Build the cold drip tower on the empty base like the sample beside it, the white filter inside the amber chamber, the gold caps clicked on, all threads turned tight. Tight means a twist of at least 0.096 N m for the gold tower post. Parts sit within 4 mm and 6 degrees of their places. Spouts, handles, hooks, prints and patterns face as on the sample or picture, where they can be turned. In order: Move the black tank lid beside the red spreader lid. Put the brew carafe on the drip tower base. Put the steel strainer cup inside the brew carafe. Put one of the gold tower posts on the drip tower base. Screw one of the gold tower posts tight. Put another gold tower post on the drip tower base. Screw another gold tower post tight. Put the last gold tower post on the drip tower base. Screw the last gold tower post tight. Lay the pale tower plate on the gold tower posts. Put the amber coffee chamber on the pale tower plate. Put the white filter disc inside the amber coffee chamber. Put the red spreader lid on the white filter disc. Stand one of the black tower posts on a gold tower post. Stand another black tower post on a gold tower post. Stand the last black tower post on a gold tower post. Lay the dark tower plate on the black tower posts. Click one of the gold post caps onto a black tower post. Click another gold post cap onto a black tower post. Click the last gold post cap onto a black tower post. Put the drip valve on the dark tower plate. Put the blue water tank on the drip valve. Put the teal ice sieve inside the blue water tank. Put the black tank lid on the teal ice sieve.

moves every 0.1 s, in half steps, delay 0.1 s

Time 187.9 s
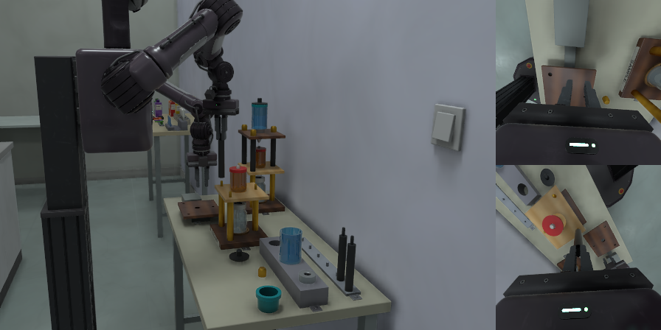C513 R480569630501600501403500526007e482475557 L459625683501600500597499526022e400521711

hold
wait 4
R500498497
hold
hold
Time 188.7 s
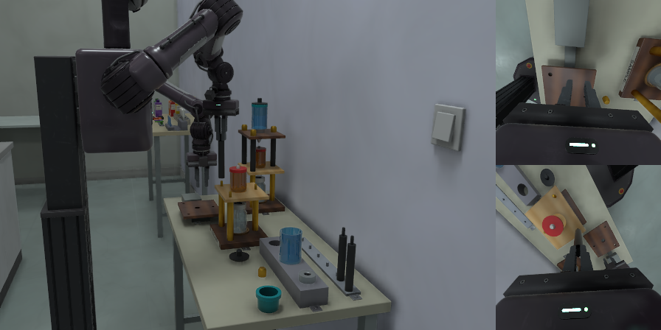C513 R481570630501600501403500526007e483475557 L459625683501600500597499526022e400521711

hold
R497502497
R497506497
R498514496499500501500
R498520496
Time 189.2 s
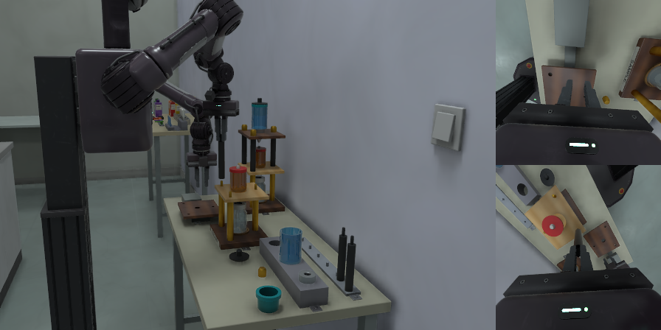C513 R480571630501600500403500526007e483476557 L459625683501600500597499526022e400521711

R500524497
R500526497
R498528496
R498530496
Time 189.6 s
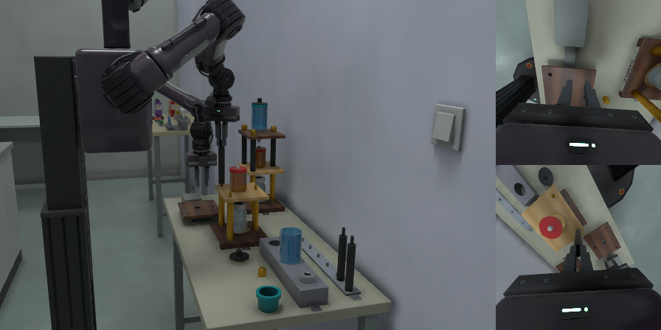C513 R481576630500600500403500526007e485479558 L459625683501600500597499526022e400521711

R498526496
R498530496
R498532496
R498536496
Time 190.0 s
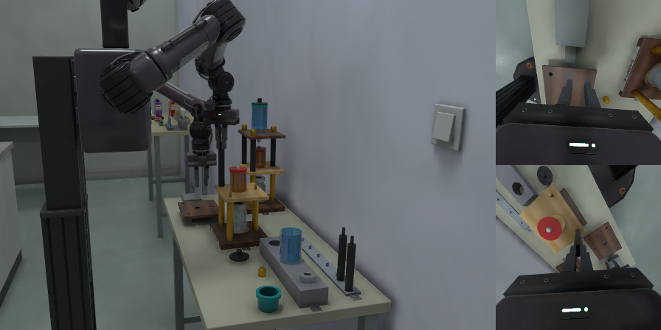C513 R481577630500600500403500526007e485480559 L459625683501600500597499526022e400521711

hold
hold
hold
R498516493
R498502493499498501517
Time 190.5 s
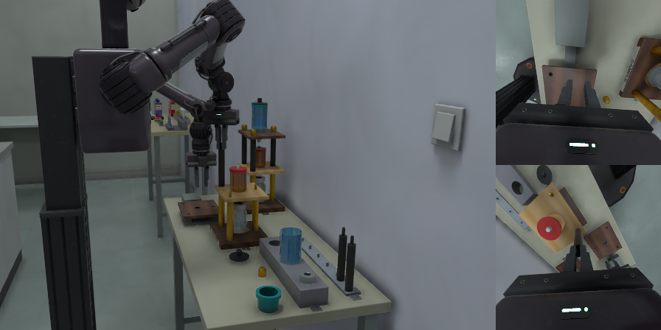C513 R481577630500600501403500526007e485480559 L459625683501600500597499526022e400521711

R497498494
hold
hold
hold
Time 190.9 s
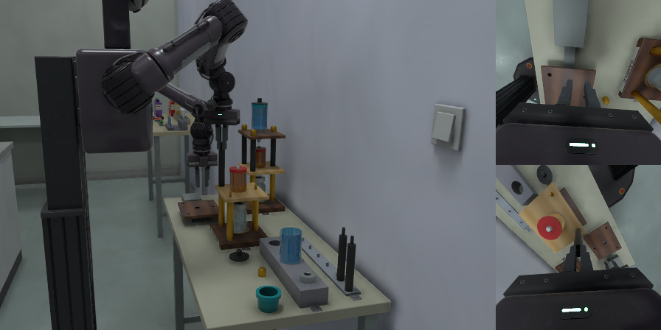C513 R481577630500600501403500525009e485480558 L459625683501600500597500526022e400521711

hold
hold
R501494499
R500486497500500500508
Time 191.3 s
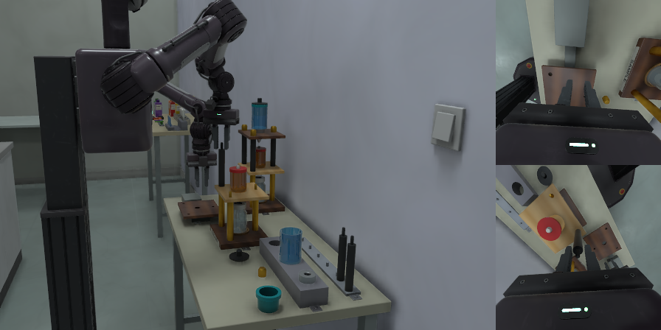C513 R481577630500600500403500525024e485480558 L459625683501600500597499526022e400521711

R501468493500498500500
R507450487500496500500
R521436473500490500500e486464468
R537432455500484500500e486458454
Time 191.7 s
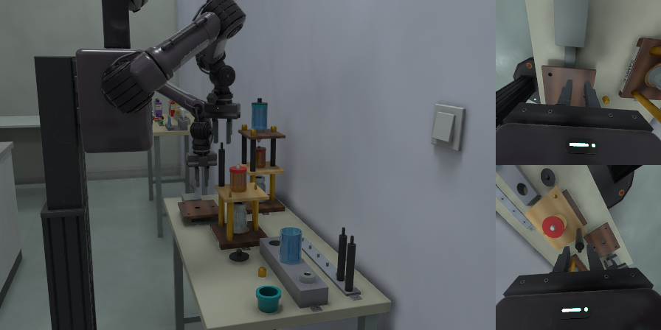C513 R482569628500600500403500523032e483474553 L459625683501600500597499526022e400521711

R555440436500478500500e493464438
R570456420500474500500e497472431
R580474410500474500500e500482431
R582490407500474500500e501490435
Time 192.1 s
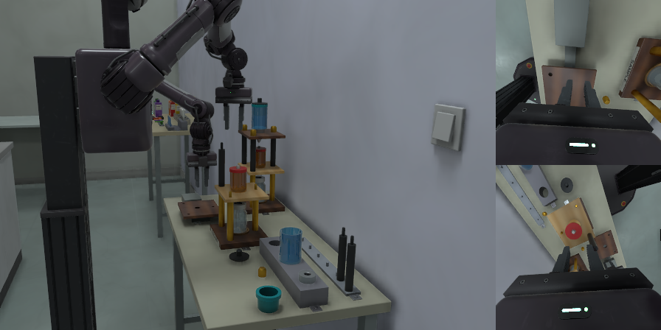C513 R496557614500600501400500506032e482468537 L459625683501600500597499526022e400521711

R584506406500474500500e503496442
R584516406499472499500
R581528409499472499500
R580536410500472500500e526528455
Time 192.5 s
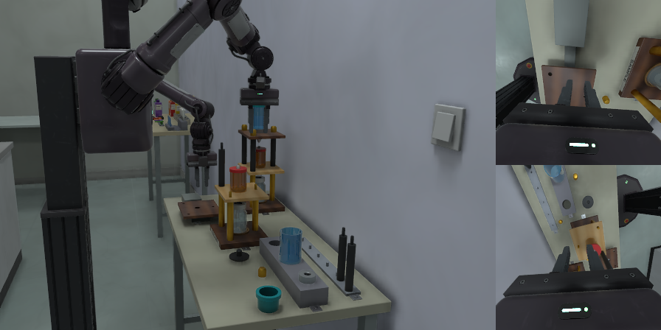C513 R514559593499600500401499485032e483468524 L459625683501600500597499526022e400521711

R580544410500474500500e537548452
R580552410500474497500e540558455
R577558413500472497500e536560459
R571560416499472499500e532556469
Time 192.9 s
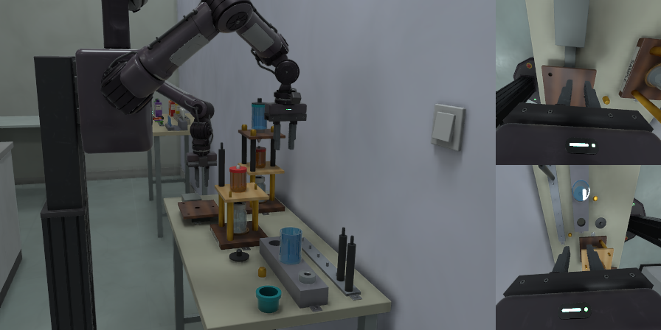C513 R532570574499600500406500466032e491479513 L459625683501600500597500526022e400521711

R570564418499472499500e529560475
R572566422500472500500e528564479
R570570420500472500500e528570485
R569570422500472497500e524564492
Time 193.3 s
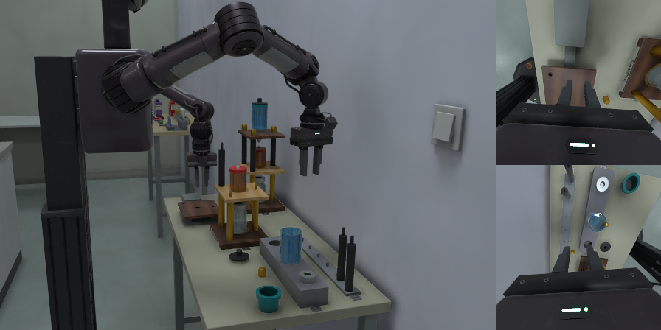C513 R549584556499600500415499447032e497493508 L459625683501600500597499526022e399521711

R562570429500474497500e521562501
R555566439501478499500e520560508
R541556454501482499500e519554515
R527542468499488499500e513546512
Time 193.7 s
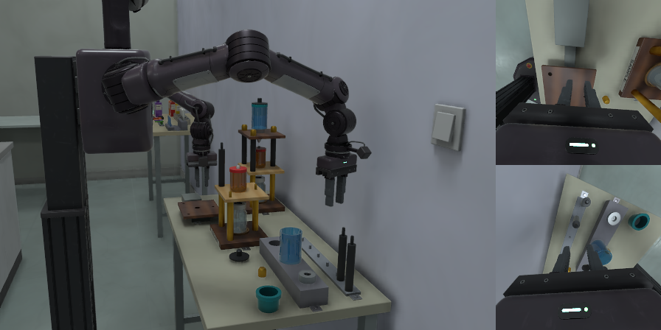C513 R562600542499600500426499432032e501505508 L459625683501600500597499526022e399521711

R514526483499494499500e509534511
R504514493e506520511
R500504497501498499500e503510506
hold
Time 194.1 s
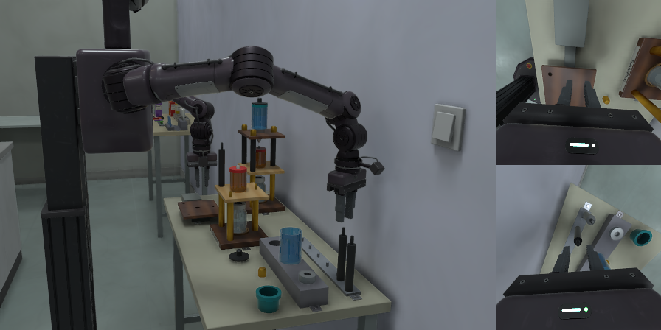C513 R565605538499600500429499429032e502510508 L459625683501600500597500526022e399521711

hold
R497500500
hold
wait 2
R496498502
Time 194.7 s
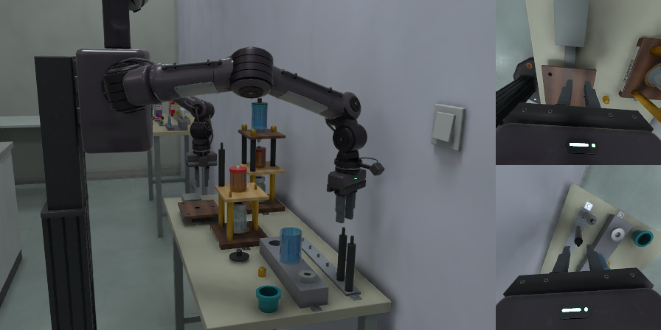C513 R565605539500600500430500429032e502510508 L459625683501600500597499526022e399521711

hold
hold
R497500497
hold
R497504497
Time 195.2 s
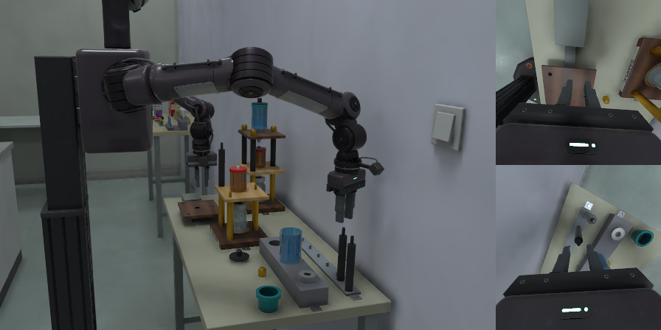C513 R565606539500600500430500429032e502510508 L459625683501600500597499526022e399521711

R497510497
R499520499
R499530499
R497534497
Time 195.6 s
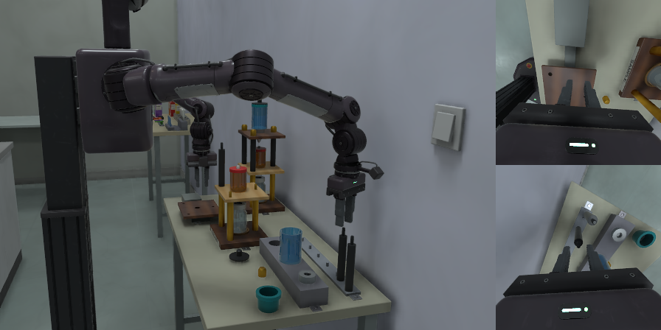C513 R565611539500600500430500429032e502512509 L459625683501600500597499526022e399521711

R497532497
R497524497499500499468
R499514499
R499506499
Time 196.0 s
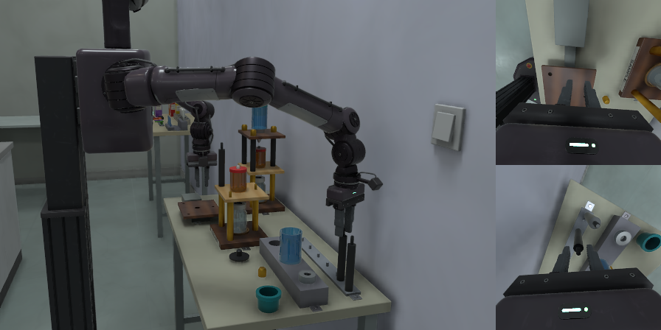C513 R565616539500600499430499429032e503516510 L459625683501600500597499526022e399521711

hold
R496500499
hold
hold
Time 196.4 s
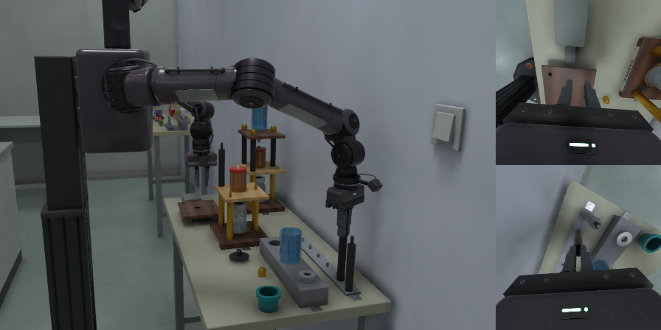C513 R565616539500600499430500429007e503516510 L459625683501600500597499526022e399521711

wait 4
R498498496
hold
hold
hold
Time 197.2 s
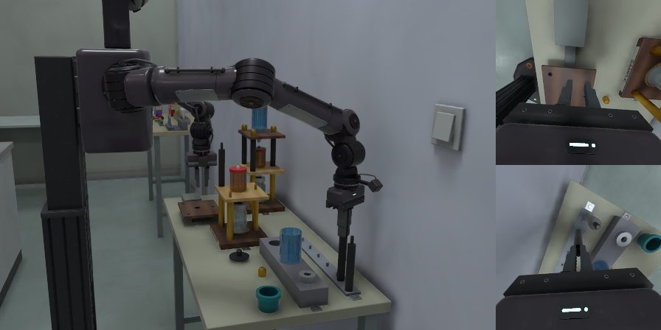C513 R565616538500600499430500429007e503516510 L459625683501600500597499526022e399521711

R496494499
R496488499
R499476499
R497460500
R490438504
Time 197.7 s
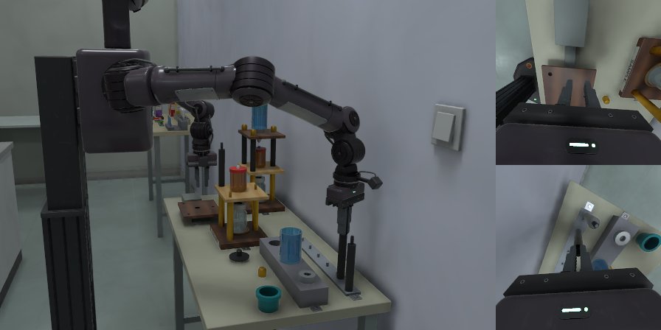C513 R565612538500600499430500429007e502513508 L459625683501600500597499526022e399521711

R482418510
R471404519
R458400529
R444406541e483444492
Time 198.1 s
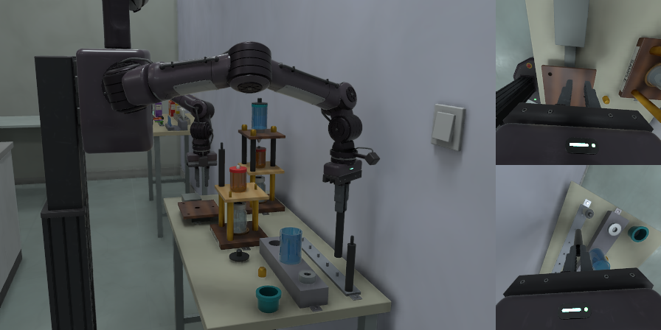C513 R560591543501600499430500429007e499503503 L459625683501600500597499526022e399521711

R432418551e480438501
R422430559e479440505
R414442564e480448509
R410452569e482450516
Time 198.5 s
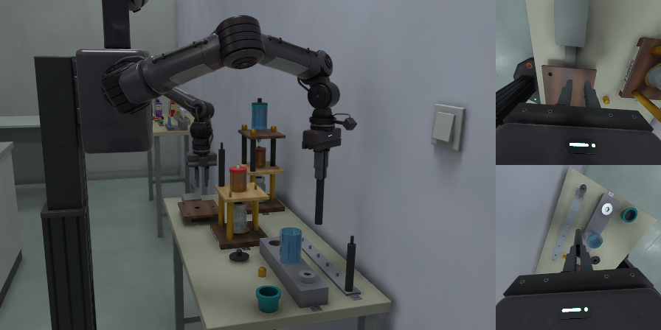C513 R546577554501600499430500429007e494490502 L459625683501600500597500526022e399521711

R408462570e485456522
R406470573e487458529
R403476573e491468533
R403480573e498480537
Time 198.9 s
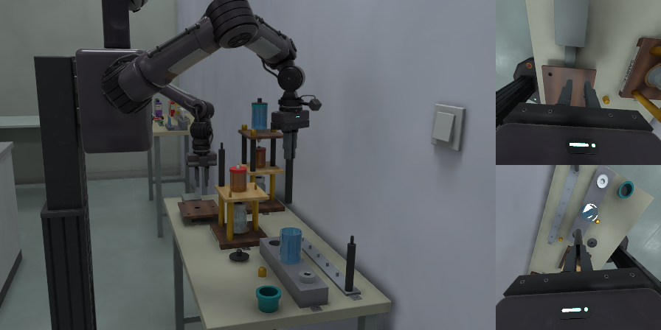C513 R526569570501600499430500429007e490480507 L459625683501600500597499526022e400521711

R403486573e497478544
R406492573e493472554
R408496570e499482557
R415502563e506494555
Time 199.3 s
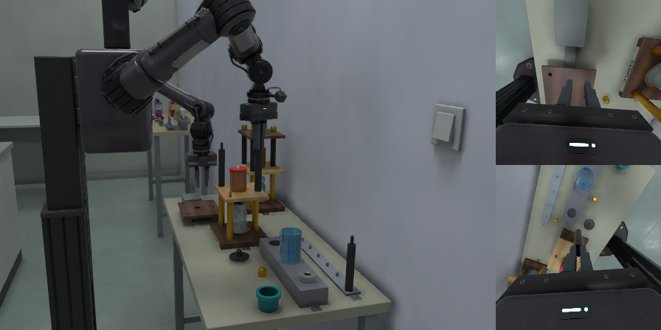C513 R505567587500600499430499429007e489475518 L459625683501600500597500526022e400521711

R428508553e506502552
R447510538
R464510524
R480508512
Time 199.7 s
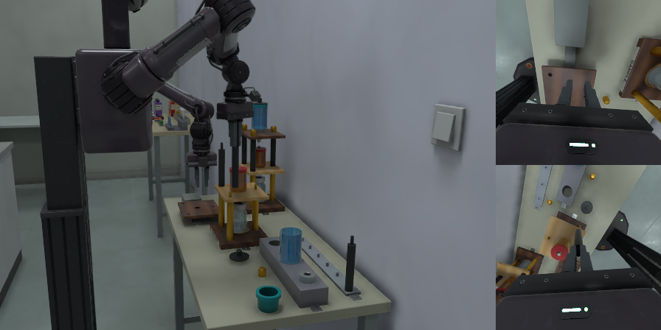C513 R491569598500600499430499429007e490476527 L459625683501600500597499526022e400521711

R490506504
hold
hold
hold
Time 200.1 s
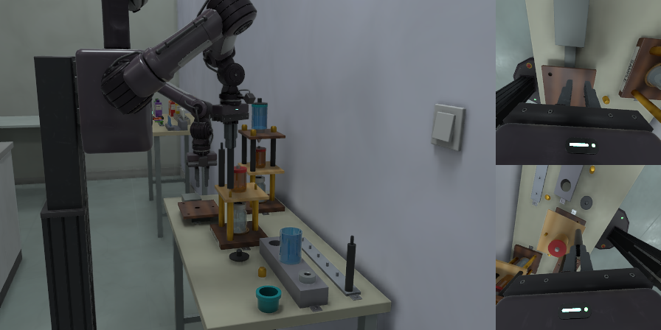C513 R489570599500600499430499429007e490476528 L459625683501600500597499526022e400521711

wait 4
R498502496
R498506496
R499514499
R499520499
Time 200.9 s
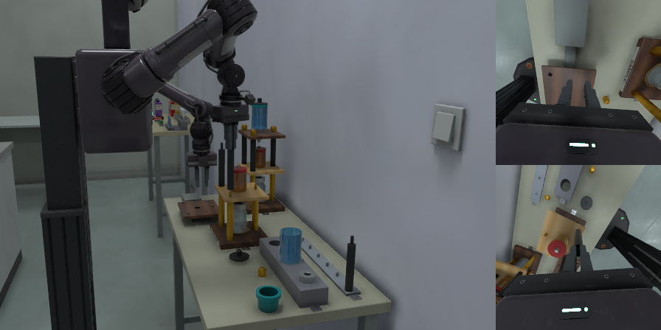C513 R489572599500600499430499429007e491477528 L459625683501600500597499526022e400521711

R497524497
R497526497
R498528496500500497500
R498528496
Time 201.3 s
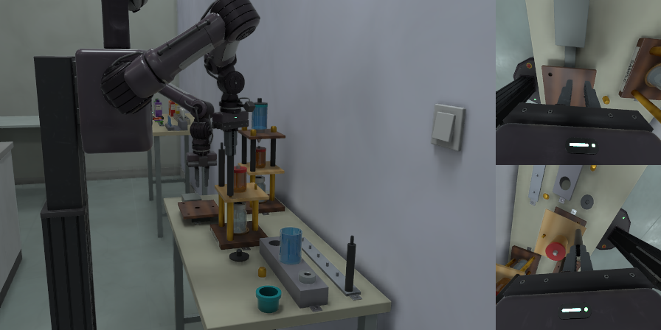C513 R489577599501600500430500429007e493480529 L459625683501600500597499526022e400521711

R498524496
R498528496
R500532497
R500534494499500501500
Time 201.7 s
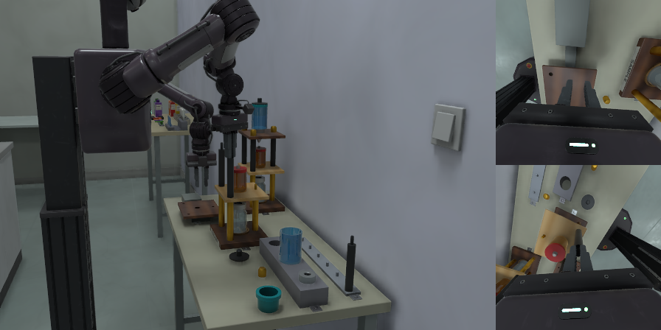C513 R489577599501600500430501429007e493480530 L459625683501600500597499526022e400521711

R500536494
hold
hold
R500516494
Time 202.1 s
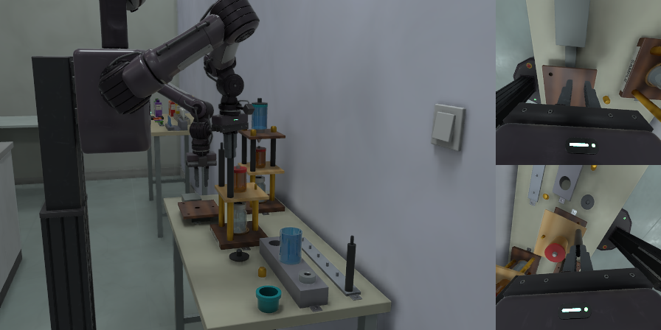C513 R489577599501600500429500429007e493481530 L459625683501600500597499526022e400521711

R498502496500500500517e496494502
R498500496
R498498496
hold
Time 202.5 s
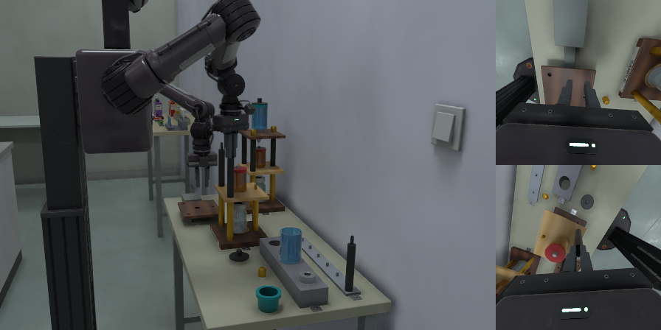C513 R489577599500600500429500429009e493480529 L459625683501600500597500526022e400521711

hold
hold
hold
R499494499
R498486496
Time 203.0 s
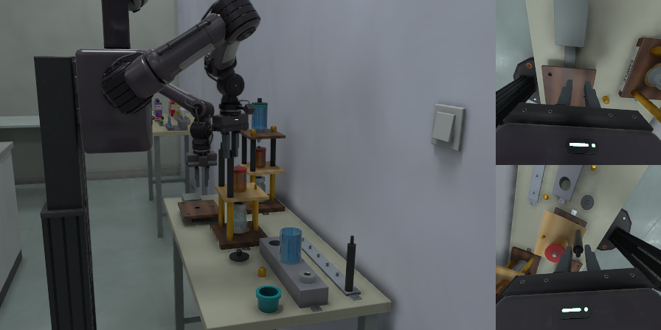C513 R489577599501600500429500429024e493479529 L459625683501600500597499526022e400521711

R503472491
R511460486500500500508
R528452471
R543452455
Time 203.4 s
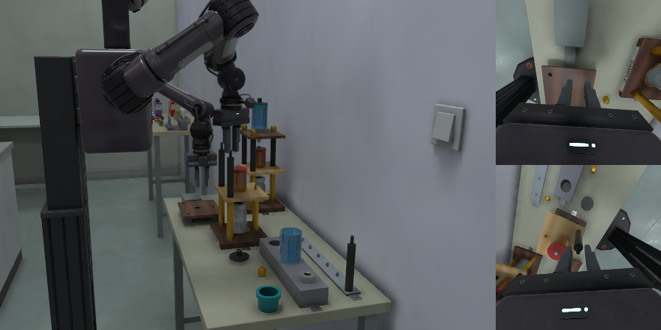C513 R491570597501600500429500429024e490476524 L459625683501600500597499526022e400521711

R563464436
R576478423e486494442
R583492416
R586506416
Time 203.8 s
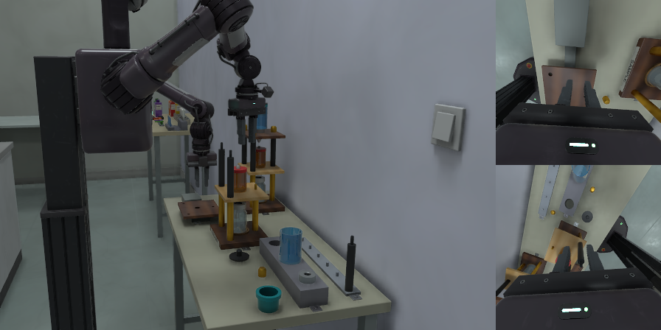C513 R508564581500600500429500429032e487475511 L459625683501600500597499526022e400521711

R586518416
R583526416e501516470
R581534417
R581540420
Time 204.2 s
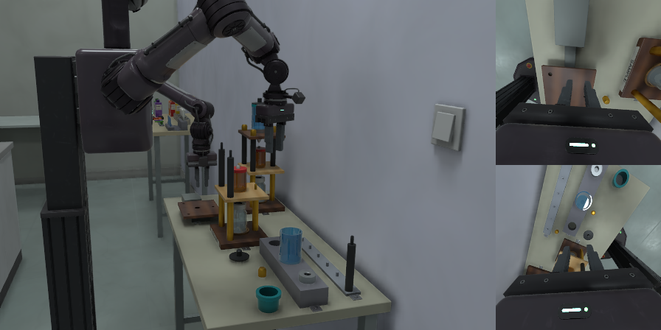C513 R525568565500600500429500429032e487479502 L459625683501600500597500526022e400521711

R579546423
R579552423e522544488
R576556423e527552492
R574562425e528558496
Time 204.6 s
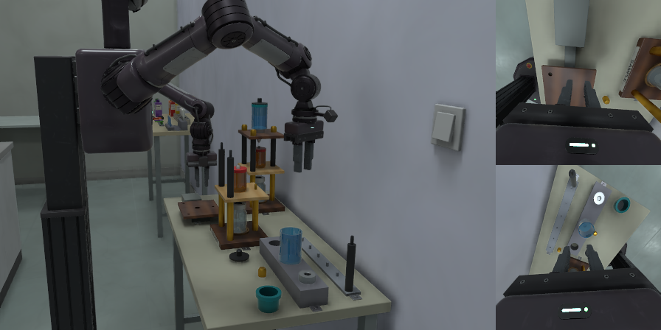C513 R543579548500600500429500429032e491488499 L459625683501600500597499526022e399521711

R572564430e530566501
R568566432e528564508
R562566438e527560518
R557562446e526558525
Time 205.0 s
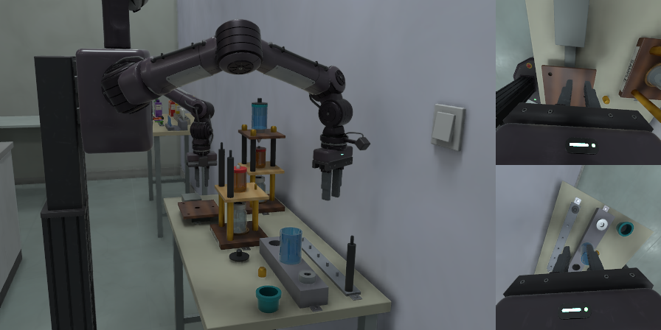C513 R559593532500600500429500429032e497501499 L459625683501600500597499526022e399521711

R541552459e523550528
R528538474e516542521
R514524488
R503514494500500500500
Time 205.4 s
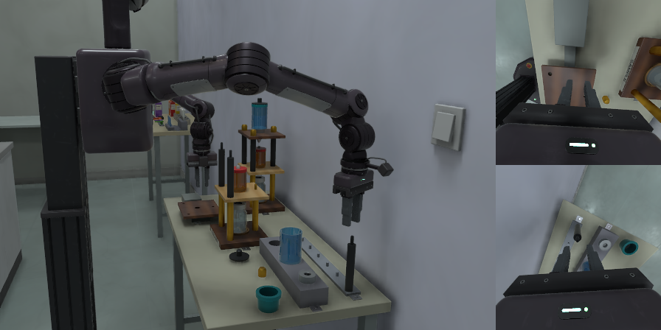C513 R568604524500600500429500429032e500510502 L459625683501600500597499526022e399521711

hold
R497500500
hold
hold
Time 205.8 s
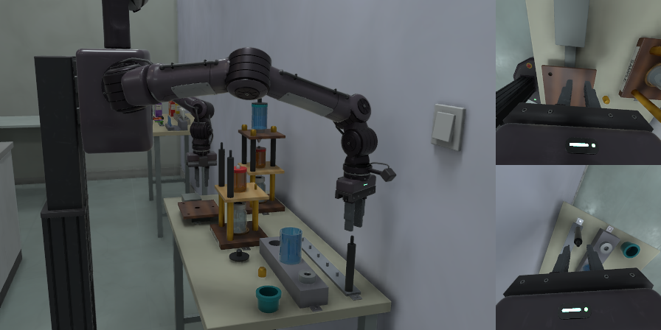C513 R568605524500600500429500429032e500510503 L459625683501600500597499526022e399521711

hold
hold
R497498500
R496498502
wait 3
R497506497
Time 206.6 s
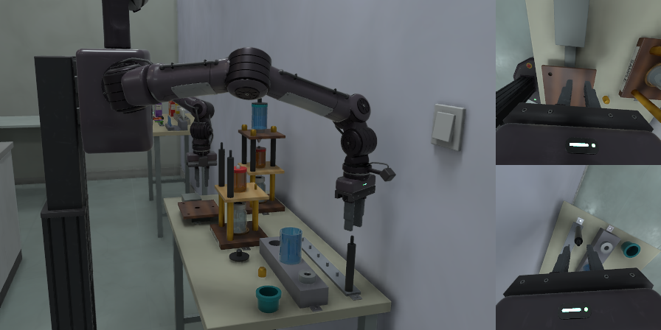C513 R568605524500600500429500429032e500510503 L459625683501600500597499526022e399521711

R497516497
R497526500
R497532500e506532508
R497534500
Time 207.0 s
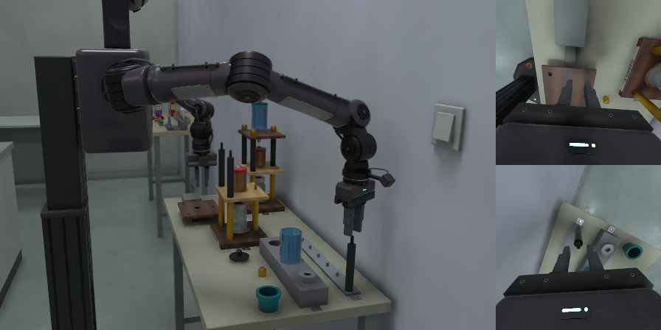C513 R568612524500600500429500429032e501514503 L459625683501600500597499526022e399521711

R497530497501500499468
R499518499
R496510499500500500500
hold
